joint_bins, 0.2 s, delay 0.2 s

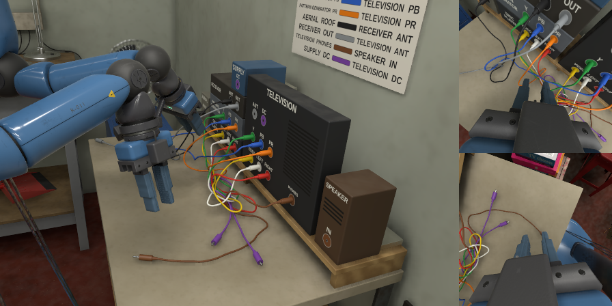R joints -31 -10 115 -19 -105 86, 362 -131 919, 15 -28 -95, -87 -49 0, 27. L joints -24 0 105 -29 -82 52, 516 138 947, 51 29 -81, 50 -87 0, 27. Torso joints 785. Base. Camera 235 -730 1308, 36 83 -43, 92 -38 5

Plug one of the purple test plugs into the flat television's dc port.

141 151 92 139 133 171 72 145 121 131 129 117 149 72 128 128 128 128
